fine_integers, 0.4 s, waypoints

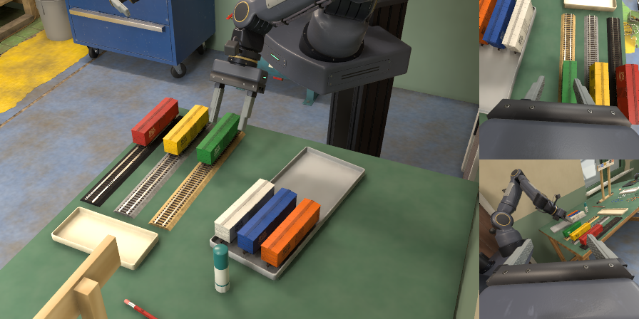R 468 -95 218, -18 98 -9, 95 15 -29, 110. L 429 331 99, 44 35 -83, 63 -78 0, 58. Camera 804 1246 767, -32 -72 -62, -91 41 -1
46786,-9477,21820,-12894,-11500,-8213,11000,42948,33141,9876,-26656,-9442,-8180,5771

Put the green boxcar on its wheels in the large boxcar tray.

46764,-9449,21795,-12886,-11507,-8216,11000,41747,28383,9743,-26504,-9850,-7950,5771
